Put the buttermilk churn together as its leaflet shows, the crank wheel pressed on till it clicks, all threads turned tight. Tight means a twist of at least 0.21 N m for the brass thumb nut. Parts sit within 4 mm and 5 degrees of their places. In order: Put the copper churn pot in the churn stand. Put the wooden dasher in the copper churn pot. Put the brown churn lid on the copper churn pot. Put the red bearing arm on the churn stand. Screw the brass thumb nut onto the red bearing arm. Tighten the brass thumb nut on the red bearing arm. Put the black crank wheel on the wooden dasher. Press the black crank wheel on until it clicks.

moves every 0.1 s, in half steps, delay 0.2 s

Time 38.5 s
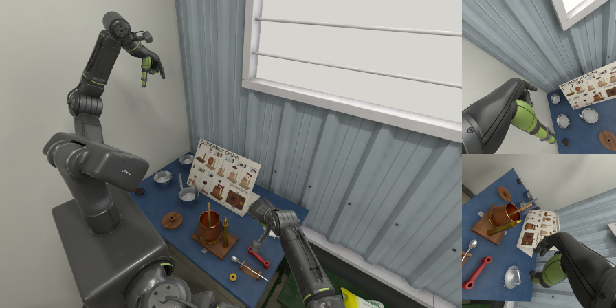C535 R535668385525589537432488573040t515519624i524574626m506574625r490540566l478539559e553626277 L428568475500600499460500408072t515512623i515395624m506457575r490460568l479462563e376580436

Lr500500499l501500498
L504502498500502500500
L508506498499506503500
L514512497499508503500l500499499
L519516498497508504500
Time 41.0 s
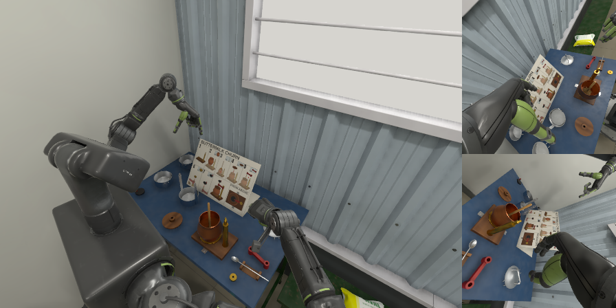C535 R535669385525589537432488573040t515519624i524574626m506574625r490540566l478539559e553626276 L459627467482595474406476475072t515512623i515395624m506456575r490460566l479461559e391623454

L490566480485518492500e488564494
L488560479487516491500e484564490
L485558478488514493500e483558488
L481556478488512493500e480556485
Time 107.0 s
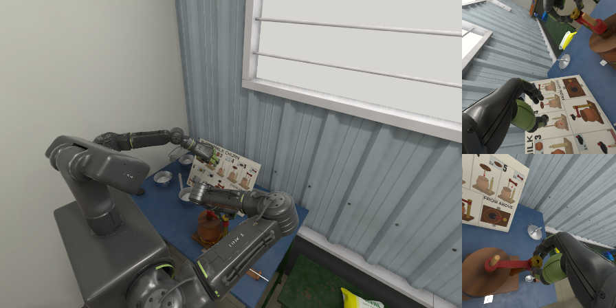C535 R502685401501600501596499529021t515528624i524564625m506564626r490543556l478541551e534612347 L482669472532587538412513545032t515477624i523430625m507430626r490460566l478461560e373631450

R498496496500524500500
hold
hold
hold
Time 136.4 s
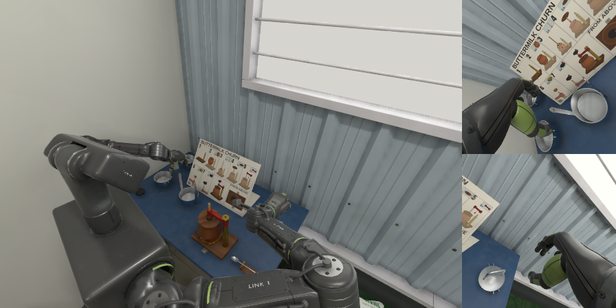C535 R555669400532587538550451571044t515517624i524576625m506576625r490540566l479539560e553610297 L435686481483597520442507419072t515497624i523410625m507410626r490460566l478461560e353629439

R503498496 L449520505499464494500
L451522504499464494500
L450524502499464494500
L448524503499464494500
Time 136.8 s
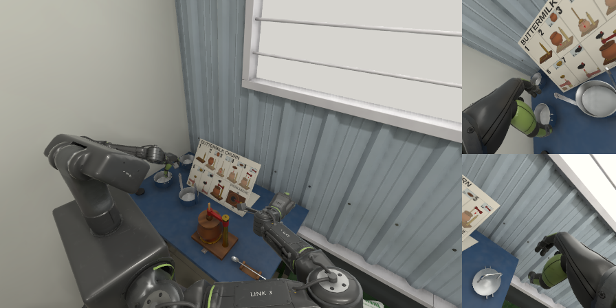C535 R556669400532586540546449573044t515517624i524576625m506576625r490540566l479539560e553610295 L424691482484598514466507406072t515497624i523410625m507410626r490460566l478461560e350628437

L446524504499464494500
L446526504499462494500
L445526502499462494500
L445528502498464492500
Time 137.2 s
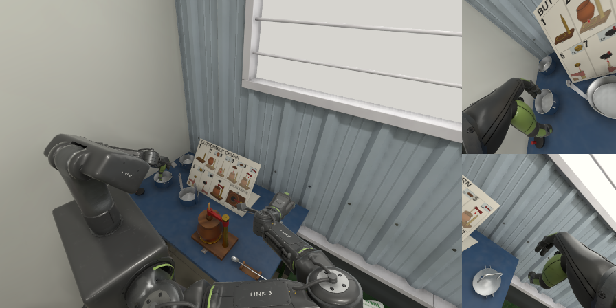C535 R556669400532586540546449573044t515517624i524576625m506576625r490540566l479539560e553610295 L413697483486599509494508400072t515497624i523410625m507410626r490460566l478461560e347627434

R501498497 L443530501498464492500
L443530501499464494500
L443528501499464494500
L443528501499464494500
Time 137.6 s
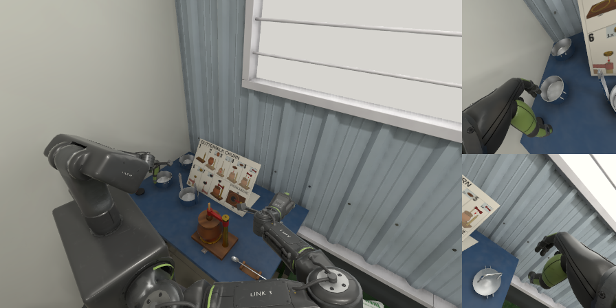C535 R556669400532586540546449573044t515517624i524576625m506576625r490540566l479539560e553610295 L400704484490599504522506403072t515497624i523410625m507410626r490460566l478461560e345625433

L443530501499464494500
L445530500499464494500
L445530500499464494500
L447528501499464494500
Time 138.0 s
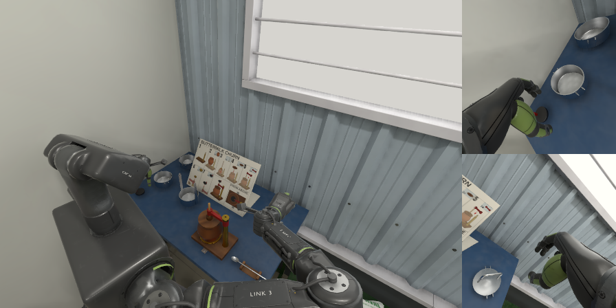C535 R557669400532586540546449573044t515517624i524576625m506576625r490540566l479539560e553610295 L388711484494600501548504412072t515497624i523410625m507410626r490460566l478461560e344625431

L450524502499466494500
L460524499499474494500
L470526499500482496500
L484526499
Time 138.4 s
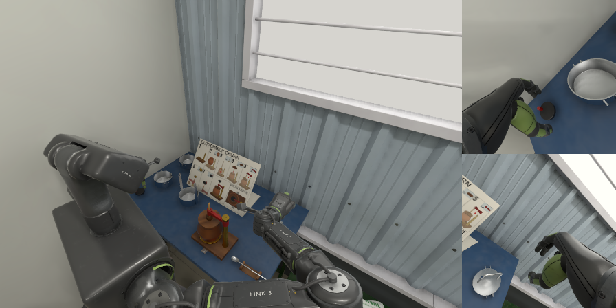C535 R557669400532586540546449573044t515517624i524576625m506576625r490540566l479539560e553611295 L377718485499600500569500428072t515497624i523410625m507410626r490460566l478461560e344625431

L495526498500498500500
L498518496
hold
hold
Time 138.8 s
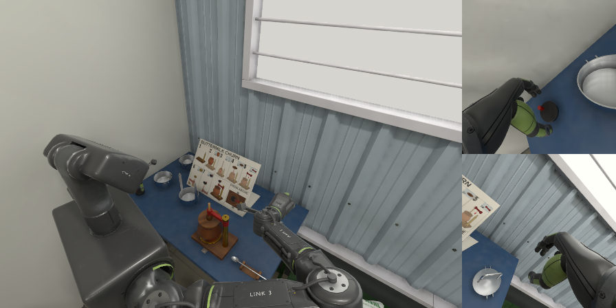C535 R557669400532586540546449573044t515517624i524576625m506576625r490540566l479539560e553611295 L374724485501600499573499432072t515497624i523410625m507410626r490460566l478461560e346626433

L501508497501498502500t500497500i500502500m500502500
L500520496t500494500i500505500m500505500
L500526496t500494500
L498526496501500502500t500495500i500505500m500505500
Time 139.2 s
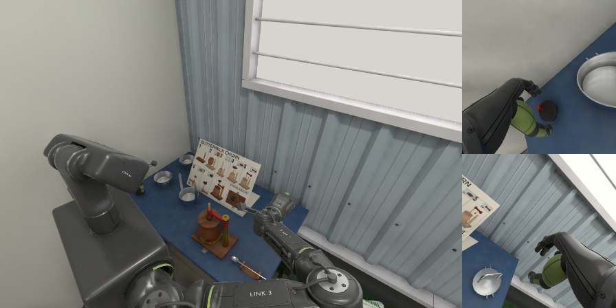C535 R556669400532586540546449573044t515517624i524576625m506576625r490540566l479539560e553611295 L374726485500600500574500433070t515496624i523411625m507411626r490460566l478461560e347628434

L499524498t500495500i500505500m500505500
L499518498t500495500i500505500m500505500
L501510497t500496500i500505500m500505500
Lt500496500i500505500m500505500
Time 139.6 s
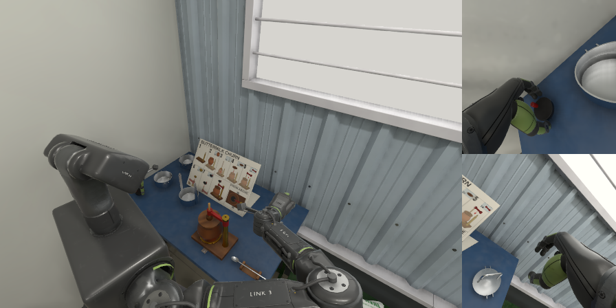C535 R557669400532586540546449573044t515517624i524576625m506576625r490540566l479539560e553611295 L374732485499600500574501433056t515489624i523418625m507417626r490460566l478461560e349630436

Lt500496500i500505500m500506500
Lt500499500i501500500m500501500
Lt501489499i500504499m500505498r500500499l501500499
Lt502477496i499509498m500509497r500500497l501500497
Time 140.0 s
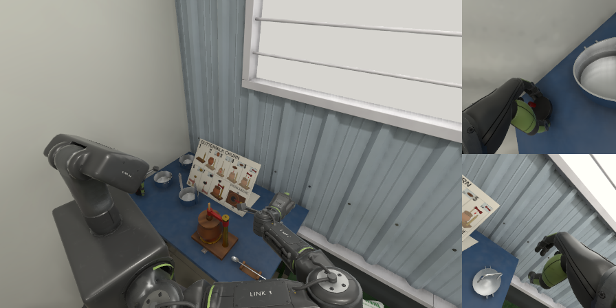C535 R557669400532586540546449573044t515517624i524576625m506576625r490540566l479539560e553610295 L374733485499600500574501433050t515487624i524422626m506422626r490460566l478461560e349631436

Lt502470494i498514498m499514496
Lr500500497l501500497
L499494498t502471493i499515498m500515496r500500497l501499497
L501480497i499516497
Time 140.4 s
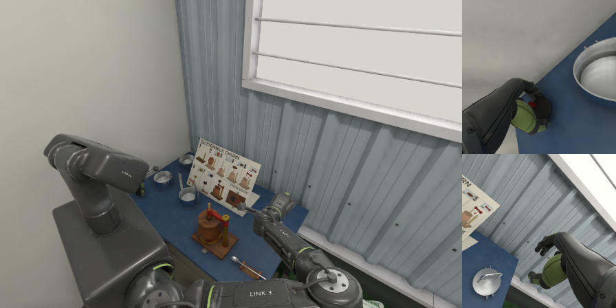C535 R557669400532586540546449573044t515517624i524576625m506576625r490540566l479539560e553611295 L374733485499600500574501433046t515484624i523422625m506422625r490460563l479461557e349631436

L503464496r500500497l500500498
L506460495502504499500l500500498
L514464493500512500500r500499497l500500498
L522468491500522500500
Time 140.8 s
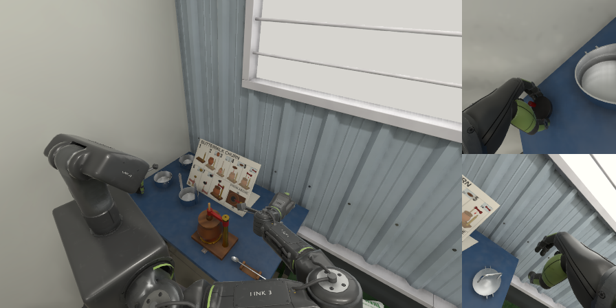C535 R557669400532586540546449573044t515517624i524576625m506576625r490540566l479539560e553611295 L374728485499600500573501432046t515484624i524423625m507423625r490460559l479461554e347628434

L527470491500530500500r500499498l500499498
Re501502502 L532468489500536500500e482490482
L536466487500538500500
L538466486501538497500r500499499l500499499
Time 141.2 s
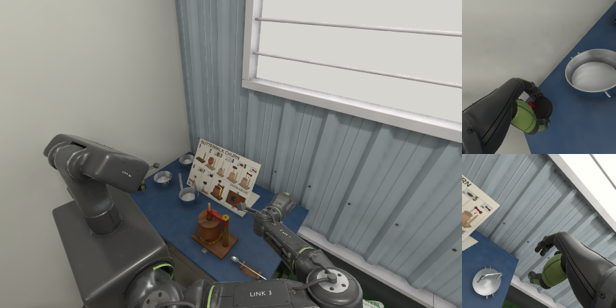C535 R556669400532586540546449573044t515517624i524576625m506576625r490540566l479539560e553611295 L380721483499600500557501418046t515484624i524423625m507423625r490459557l478460552e344625431

L537466484499536498500
L538464486500538500500
L539464488500538500500
L538466486500538500500
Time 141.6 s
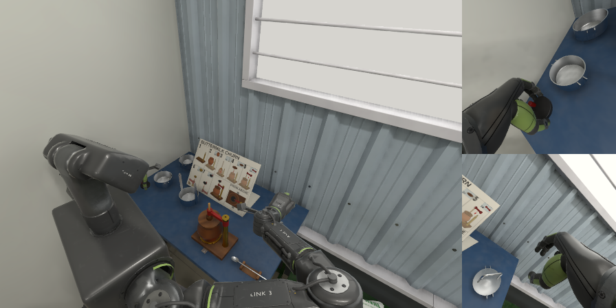C535 R557669400532586540546449573044t515517624i524576625m506576625r490540566l479539560e553611295 L388714481499600500532500405046t515484624i524423625m507423625r490458556l478459551e340622427

L538466486499538498500
L536464487499538498500
L538464486502536499500
L538466486502536499500
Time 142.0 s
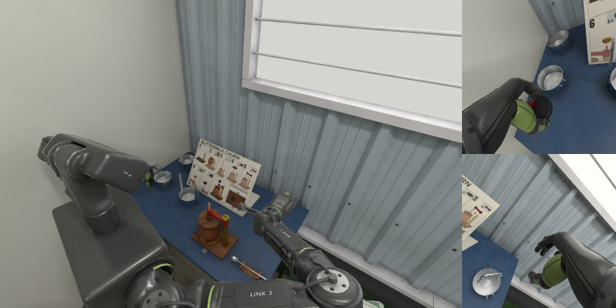C535 R557669400532586540546449573044t515517624i524576625m506576625r490540566l479539560e553611295 L397707478500600499503499400046t515484624i524423625m507423625r490458556l478459551e338620424

L538466486500538500500
L538466486500538500500
L537466484499538498500
L536468483499538498500
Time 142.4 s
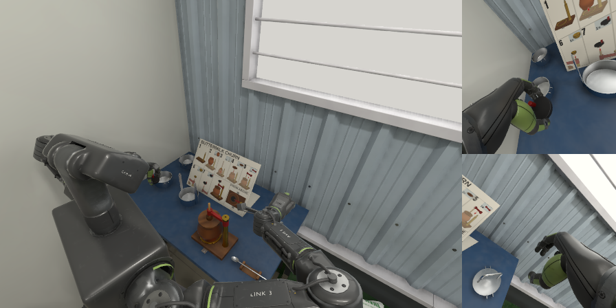C535 R557669400532586540546449573044t515517624i524576625m506576625r490540566l479539560e553611295 L405700476499600500475500403046t515484624i524423625m507423625r490458556l478459551e337618422

L536468483500538500500
L538470482500538500500
L537470480500538500500
L539470479500538500500
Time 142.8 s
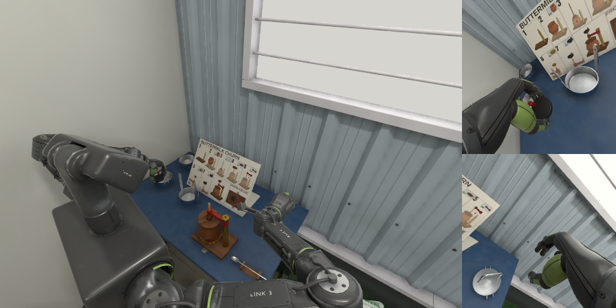C535 R556669400532586540546449573044t515517624i524576625m506576625r490540566l479539560e553611295 L413694472500600499448499414046t515484624i524423625m507423625r490458556l478459551e337616422

L538472477499538498500
L538472477499538498500e506508508
L536474478502538499500e507512510
L537474475502538499500
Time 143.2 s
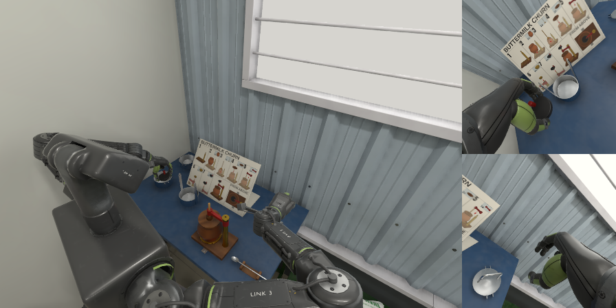C535 R557669400532586540546449573044t515517624i524576625m506576625r490540566l479539560e553611295 L422688468500600499426499433046t515484624i524423625m507423625r490458556l478459551e338616423

L537474475500538500500
L536476474500538500500
L538476473500538500500
L537478471500538500500
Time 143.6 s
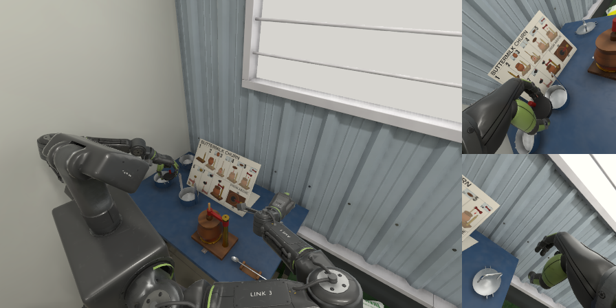C535 R557669400532586540546449573044t515517624i524576625m506576625r490540566l479539560e553611295 L430683463500600499410499456046t515484624i524423625m507423625r490458556l478459551e340618426

L537480471500538500500
L537480471500536500500
L538480468500536500500
L537480466500538500500
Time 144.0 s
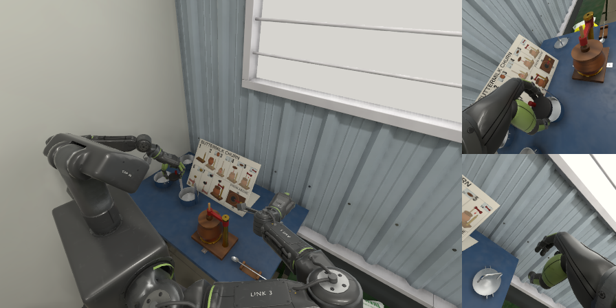C535 R557669400532586540546449573044t515517624i524576625m506576625r490540566l479539560e553611295 L438679458499600499401499483046t515484624i524423625m507423625r490458556l478459551e344622431

L537482466500538500500
L536484465500538500500
L538484464500538500500
L537484462500538500500
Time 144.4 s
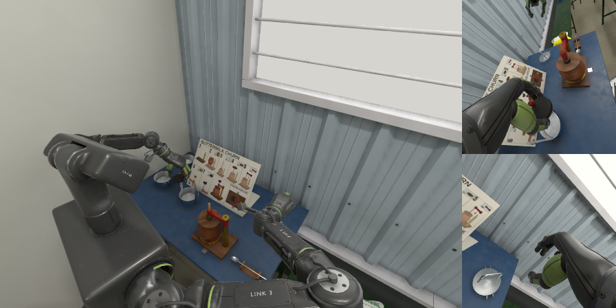C535 R557669400532586540546449573044t515517624i524576625m506576625r490540566l479539560e553611295 L447676451499600500401499512046t515484624i524423625m507423625r490458556l478459551e351627438

L537486462500536500500
L537486462500536500500
L536488460500538500500
L536488460500538500500
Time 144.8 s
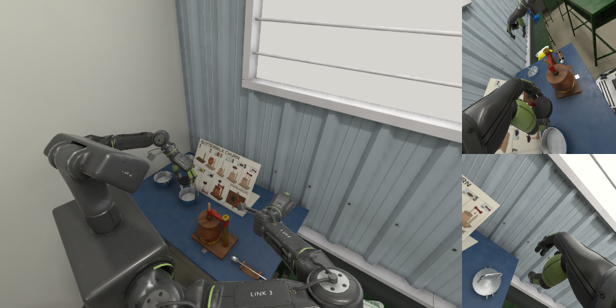C535 R557669400532586540546449573044t515517624i524576625m506576625r490540566l479539560e553611295 L455673443499600500408499540046t515484624i524423625m507423625r490458556l478459551e361632444

L536488460500538500500
L536488460500536500500
L536488460500536500500e566512521
L536486460500538500500e570506520
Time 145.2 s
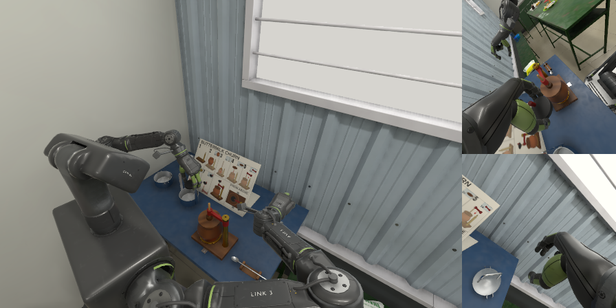C535 R557669400532586540546449573044t515517624i524576625m506576625r490540566l479539560e553611295 L463671435499600500423499564046t515484624i524423625m507423625r490458556l478459551e374636450

L536488460500538500500
L536488460500538500500
L536488460500538500500
L536488460500536500500
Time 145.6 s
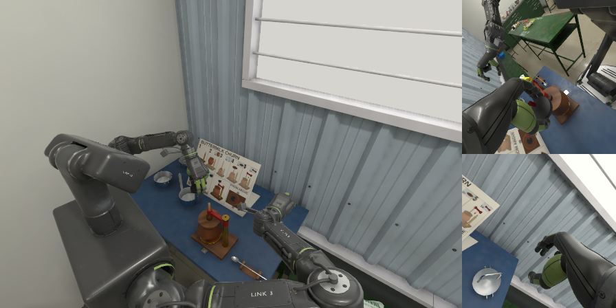C535 R557669400532586540546449573044t515517624i524576625m506576625r490540566l479539560e553611295 L471669426499600500445499584046t515484624i524423625m507423625r490458556l478459551e390638453

L536488460502536499500
L532490465502536499500
L527492469500534500500
L522498476500524500500
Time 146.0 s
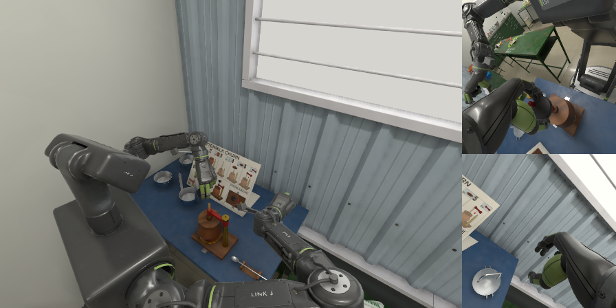C535 R557669400532586540546449573044t515517624i524576625m506576625r490540566l479539560e553611295 L479667419499600501470498595046t515484624i524423625m507423625r490458556l478459551e406639454

L515506481500516500500
L507516488
L502522495
L499516498
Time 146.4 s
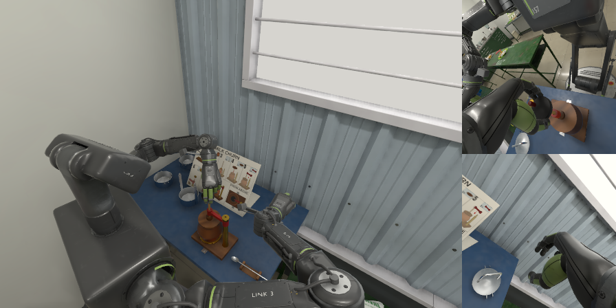C535 R557669400532586540546449573044t515517624i524576625m506576625r490540566l479539560e553611295 L484668415499600501484498599046t515484624i524423625m507423625r490458556l478459551e414640453

hold
hold
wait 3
L496498500
hold
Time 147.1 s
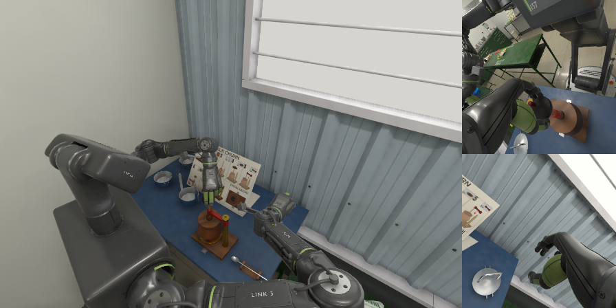C535 R557669400532586540546449573044t515517624i524576625m506576625r490540566l479539560e553611295 L484671415499600501483498599046t515484624i524423625m507423625r490458556l478459551e414641452

Lt503471492i497516497m500514497r499499500
hold
hold
L502504499499502503500
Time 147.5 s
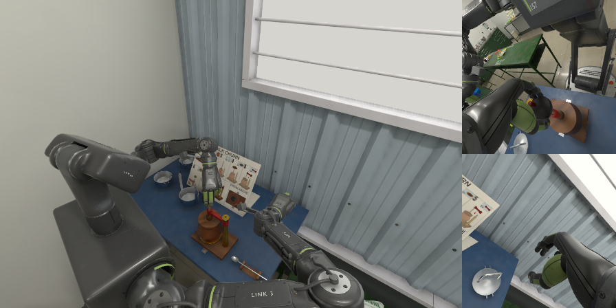C535 R557669400532586540546449573044t515517624i524576625m506576625r490540566l479539560e553611295 L483671415499600501483498599046t516484624i524423625m507422625r490458556l478459551e413641452

L504510500500504504500
L503512501500504504500
L500512500
L499512498
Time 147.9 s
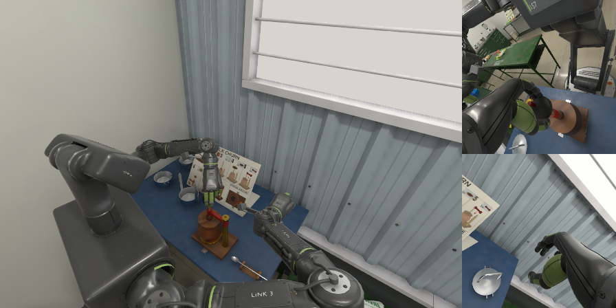C535 R557669400532586540546449573044t515517624i524576625m506576625r490540566l479539560e553611295 L484672415497600501485498599046t516484624i523423625m507423626r490457556l478459551e415642452

L497510499
L497510499
L497510499e500500500
L499506498e498498501
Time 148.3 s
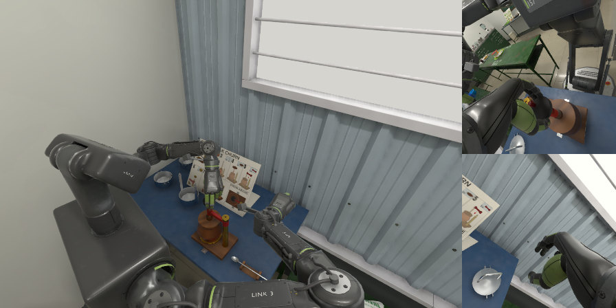C535 R557669400532586540546449573044t515517624i524576625m506576625r490540566l479539560e553611295 L484675415496600501486498599046t516484624i523423625m507423626r490457556l478459551e415644452

hold
hold
hold
Lt500485498i499508499m500507499
L497498499500498500500t500501500i500501500m500501500
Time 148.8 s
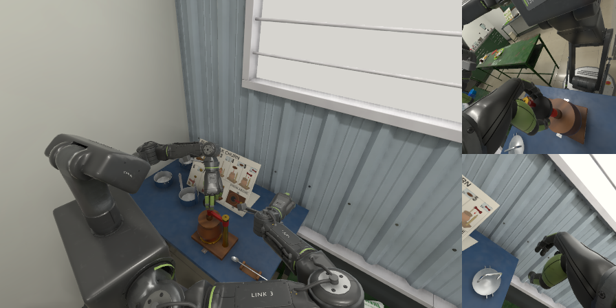C535 R557669400532586540546449573044t515517624i524576625m506576625r490540566l479539560e553611295 L484677415496600501486498599046t516484624i523423625m507423626r490457556l478459551e415643452

Lt500502500i500498500m500498500
L497496499500502500500t500503500i500496500m500496500
L497486499499502498500t500509500i500489500m500489500r500501502l500501501
L500474500500500496500t500509500i500490500r501503503l501502505
L499462498500500496500t500505500i500495500m500495500r500502506l500501504
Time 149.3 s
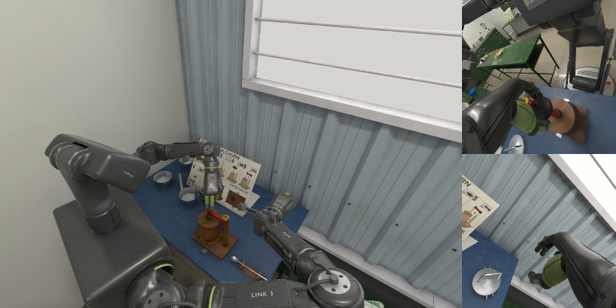C535 R557669400532586540546449573044t515517624i524576625m506576625r490540566l479539560e553611295 L484676415496600501486499599053t516488624i523419625m507419626r490457556l478459551e415643452

L497458499r500501504l501502504
L497464499499500498500i500501500r500500503l501501504
L499474498500500496500r500500502l501500504
L499486498r500500502
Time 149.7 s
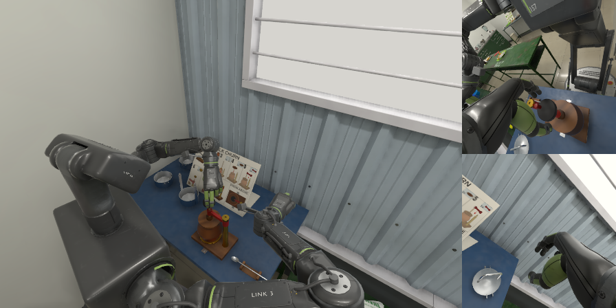C535 R557669400532586540546449573044t515517624i524576625m506576625r490540566l479539560e553611295 L484669415499600501486499599067t515495624i523412626m507412626r490460562l478461556e415640452

L497494499500500500500r500500502
Lr500500502l500500501
Lr500500502
Lt500499500
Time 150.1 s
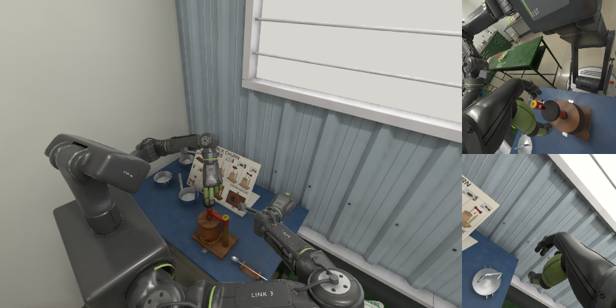C535 R557669400532586540546449573044t515517624i524576625m506576625r490540566l479539560e553611295 L484666415500600500486500599067t515494624i523412625m507412626r490460565l479461559e415639453

Lt516490501i501491499m500496500r500500502
Lt542470495i502473493m499484500r500500516l500501506
Lt553446479i503457482m499455492r496475548l497492530
Lt537430461i502461479m498447483r493423547l487458543
Lt496428454i501475482m498460481r493403516l481426524
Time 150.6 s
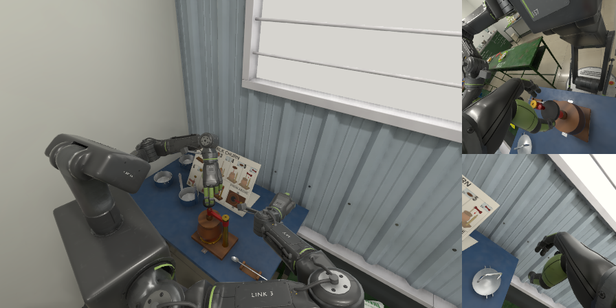C535 R557669400532586540546449573044t515517624i524576625m506576625r490540566l479539560e553611295 L484666415500600500486500599064t546477624i525393622m506401626r490461577l479462564e415639453

Lt483453469i500487488r497426486l484431498
Lt488482487i500496496m500491491l494466489
Lt500502501i496510509m500503502r500490491l499491494
Lt498515510i491539526m499544520r500517511l500504503
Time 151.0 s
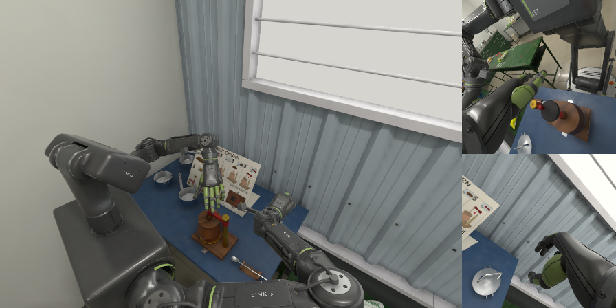C535 R557669400532586540546449573044t515517624i524576625m506576625r490540566l479539560e553611295 L484666415500600500486500599028t560398575i526359600m504352607r483364606l460388595e415639453

Lt488527513i491571526m500591505r503570514l506538511
Lt475539508i496578513m502593467r507596481l515570491
Lt468541496i499550501m502555452r507573453l516565465
Lt477528492m502517466r504529453l519530458
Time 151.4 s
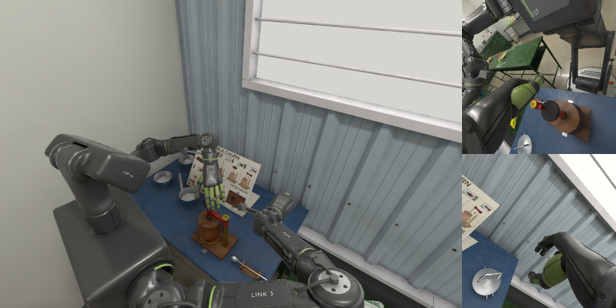C535 R557669400532586540546449573044t515517624i524576625m506576625r490540566l479539560e553611295 L484666415500600500486500599000t551418588i517414629m504422621r484409620l462411604e415639453

Lt486517494i500507498
Lm500501495r500500492l501500492
L499500498l500500497
L497510499t498501499r500500499
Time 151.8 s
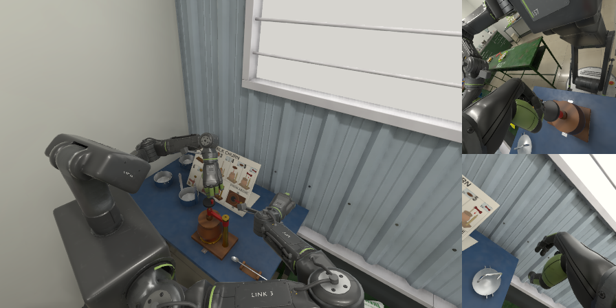C535 R557669400532586540546449573044t515517624i524576625m506576625r490540566l479539560e553611295 L484666415500600500486500599000t524454581i517449626m506456577r490460568l478461562e415639453

L497522499
L497528499
L497526499
L497520499
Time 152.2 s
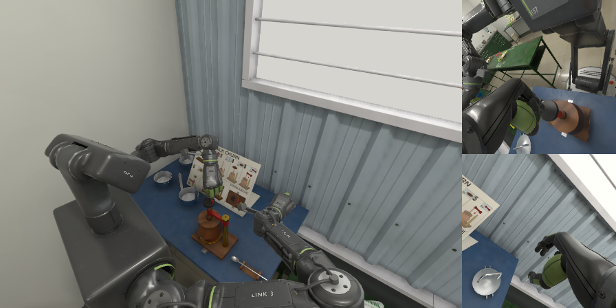C535 R557669400532586540546449573044t515517624i524576625m506576625r490540566l479539560e553611295 L484670415500600500486500599000t521455580i517451625m506456574r490460566l478461560e414641452

L498514496
L499512498
L497516499
L498522501
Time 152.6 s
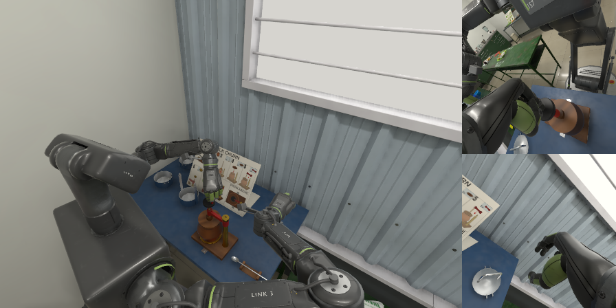C535 R557669400532586540546449573044t515517624i524576625m506576625r490540566l479539560e553611295 L484673415500600500486500599000t521456580i517453624m506456574r490460566l478461560e414643452

L497528504e497506499
L497530504e496506500
L496534506
hold
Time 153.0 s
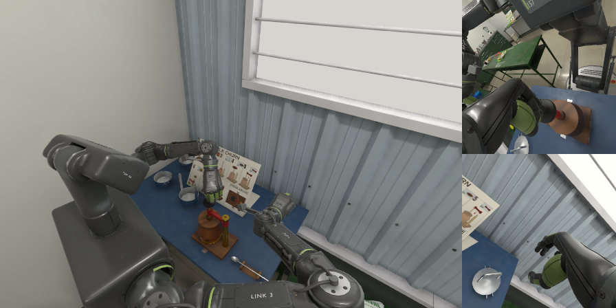C535 R557669399532586540546449572044t515517624i524576625m506576625r490540566l479539560e553611295 L485674414501600500486500599000t521456580i518457623m506456574r490460566l478461560e414643452

L495534509i499492503
Li498492503
Li498491503
L495532509i498490503
L495518509i498489504
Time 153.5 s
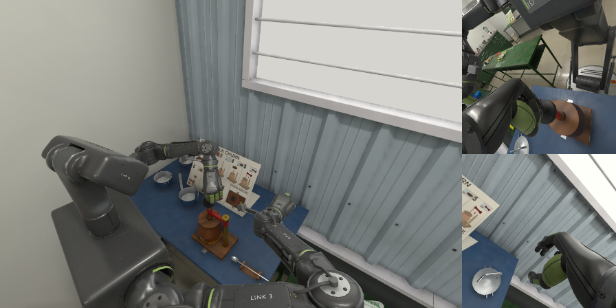C535 R557669399532586540546449572044t515517624i524576625m506576625r490540566l479539560e553611295 L485674414501600500486500599000t521456580i518458622m506456574r490460566l478461560e414643452

L495500509i498490503
L496474506i498490503
L492448502i498490503
L479434502501500497500i500498501
